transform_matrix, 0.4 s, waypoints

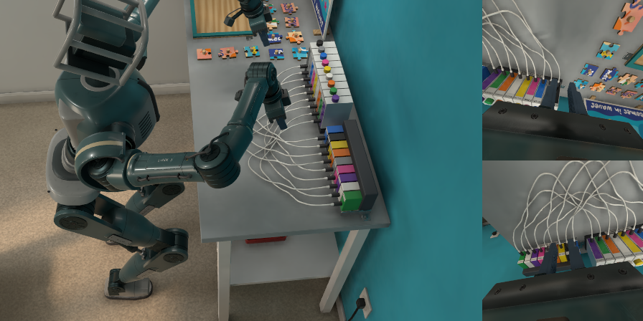R 517 -64 181, 34 0 -94, -1 100 0, 21. L 515 285 180, 35 0 -94, -1 100 0, 21. Base. Camera 260 -1014 1348, 9 57 -81, 99 -11 3
right matrix: -0.940 -0.010 0.340 0.517 -0.011 1.000 0.000 -0.064 -0.340 -0.003 -0.940 0.181; gripper: 0.021
left matrix: -0.938 -0.009 0.346 0.515 -0.009 1.000 0.000 0.285 -0.346 -0.004 -0.938 0.180; gripper: 0.021
base: 0.000 0.000 0.000

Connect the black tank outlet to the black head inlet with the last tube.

right matrix: -0.942 -0.010 0.334 0.500 -0.010 1.000 0.000 -0.064 -0.334 -0.004 -0.943 0.194
left matrix: -0.941 -0.008 0.340 0.499 -0.009 1.000 -0.001 0.284 -0.340 -0.004 -0.941 0.192
